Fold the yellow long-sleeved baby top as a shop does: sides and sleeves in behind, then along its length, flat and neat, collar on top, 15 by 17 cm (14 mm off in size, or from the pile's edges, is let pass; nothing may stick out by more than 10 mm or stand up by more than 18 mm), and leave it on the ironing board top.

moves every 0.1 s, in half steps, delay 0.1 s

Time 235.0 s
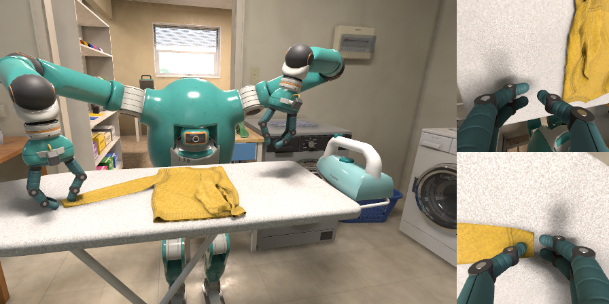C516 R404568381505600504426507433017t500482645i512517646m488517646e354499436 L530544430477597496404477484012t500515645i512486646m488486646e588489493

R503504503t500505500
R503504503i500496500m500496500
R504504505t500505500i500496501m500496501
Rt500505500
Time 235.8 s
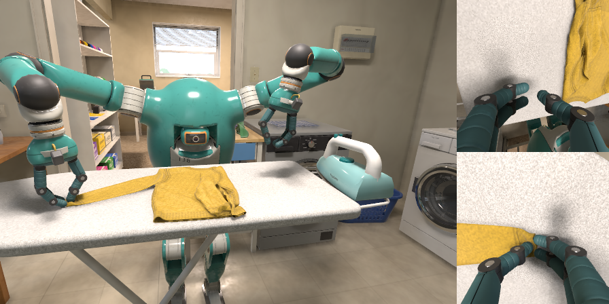C516 R405568382506600504426507433000t500492646i512508647m488508647e354498436 L530544430477597496404476484012t500515645i512486646m488486646e588489493

Rt500506500i500495500m500495500
Rt500501500i500494500m500494500
R497506499t500503499i500498499m500497499
Rt500514493i500489495m500489495
Rt500524487i500482491m500482491
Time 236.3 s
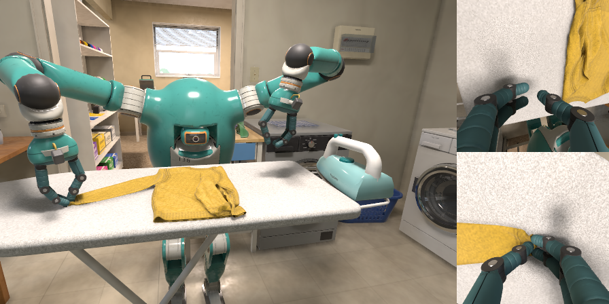C516 R405568382506600504426507433000t500493647i512505648m488506648e354498436 L530544430477597496404476484012t500515645i512486646m488486646e588489493

Rt500530481i500477487m500477487
hold
hold
R502498499501500502500t500525483i500481489
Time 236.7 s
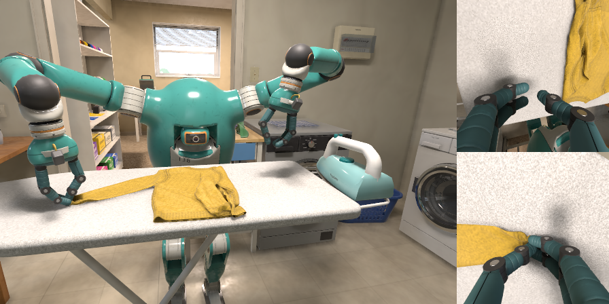C516 R405568382506600504426507433000t500498645i512502646m488503647e354498436 L530544430477597496404476484012t500515645i512486646m488486646e588489493

R504494500499502503500
R509488501499502503500
R511484500499502503500
R515482501499504503500
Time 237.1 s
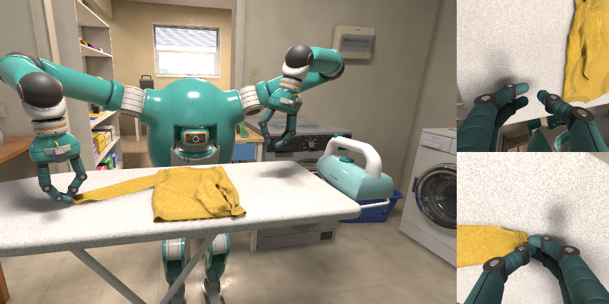C516 R407566383504600504425506434000t500498645i512501646m488503647e355498435 L530544430477597496404477484012t500515645i512486646m488486646e588489493

R515482501498504501500
R518480502498504501500
R520480501498506501500
R522478502498508501500
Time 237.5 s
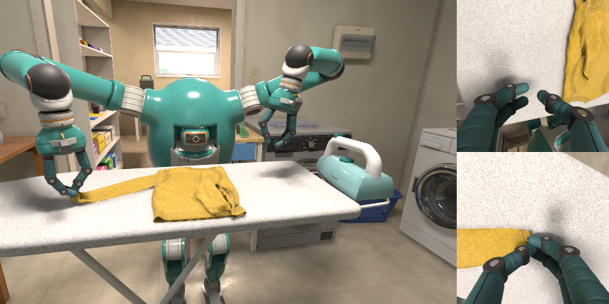C516 R410562383503600502423504436000t500498645i512501646m488504647e356496435 L530544430477597496404477484012t500515645i512486646m488486646e588489493

R525474503500510500500e516482496
R529470504500512500500
R532468505500514500500
R534466506500516500500
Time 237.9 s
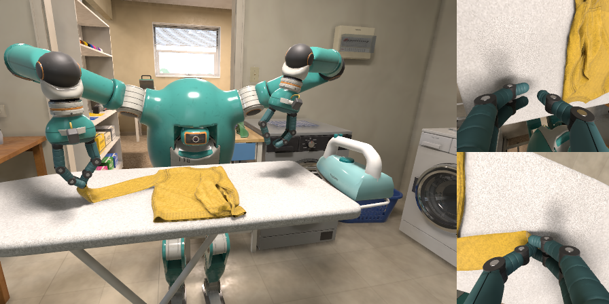C516 R416556383504600502418504442000t500497645i512501646m488504647e360493434 L530544430477597496404477484012t500515645i512486646m488486646e588489493

R538466505500520500500
R543466505500522500500
R545468506500522500500t500525484
R546472508499524498500i500485491
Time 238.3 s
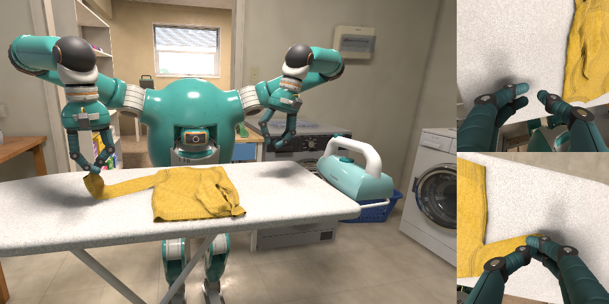C516 R424549385504600501411504455000t500500644i512498644m488503647e364490432 L530544430477597496404477484012t500515645i512486646m488486646e588489493

R548478507501524497500
R550486508502522499500
R550494508502522499500e536484488
R555496509501524497500e537482490
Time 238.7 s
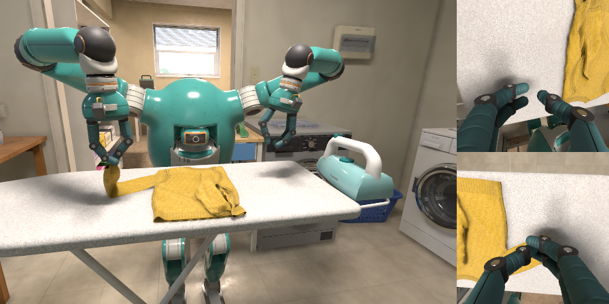C516 R435545386505600501404505471000t500500644i512498644m488504647e371487430 L530544430477597496404477484012t500515645i512486646m488486646e588489493

R557498508501524497500
R557500508502524499500
R561500509502524499500
R562500510501524497500
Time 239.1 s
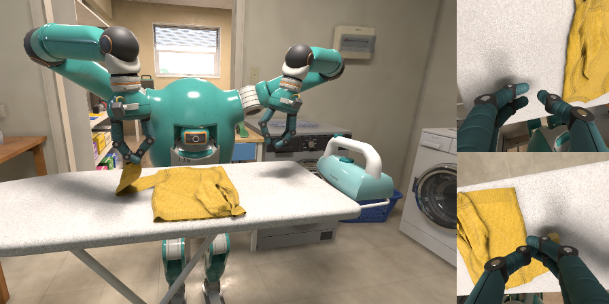C516 R446544388506600501401506487000t500500644i512498644m488504647e379484427 L530544430477597496404477484012t500515645i512486646m488486646e588489493

R562500510501522497500t500522485
R557500510501520497500
R557500510503518497500e543492494
R556502511503518497500e544490496
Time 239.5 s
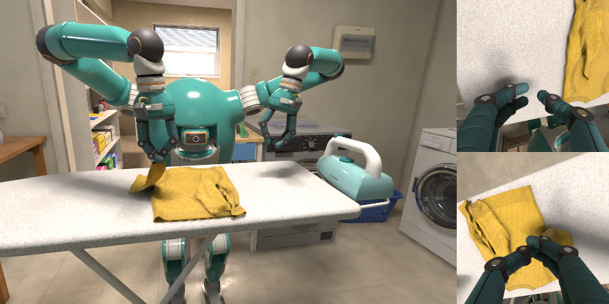C516 R460544391508600501400508505000t500500644i512498644m488504647e389483425 L530544430477597496404477484012t500515645i512486646m488486646e588489493

R556506511501516497500
R553508510500516496500
R550510508502516495500
R550508508503514497500
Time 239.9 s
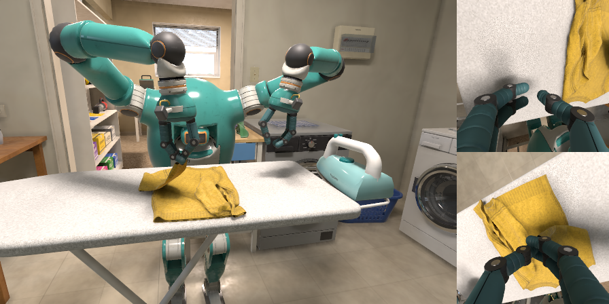C516 R471545393511599502402510516000t500501644i512498644m488504647e398482424 L530544430477597496404477484012t500515645i512486646m488486646e588489493

R549510509501512497500
R547510510501510497500
R542508509501508497500
R540508508501506497500
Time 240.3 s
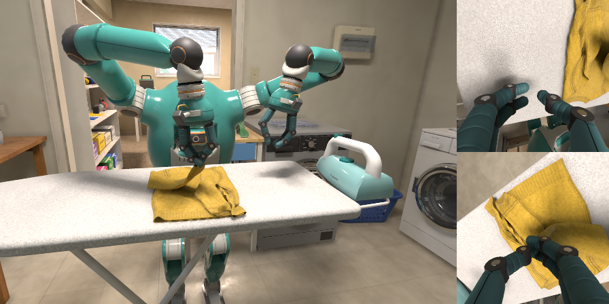C516 R482547394513599502404512525000t500501643i512498644m488504647e406483423 L530544430477597496404477484012t500515645i512486646m488486646e588489493

R537508507501506497500
R535508508501506497500
R534506506501506497500e529498504
R530506506
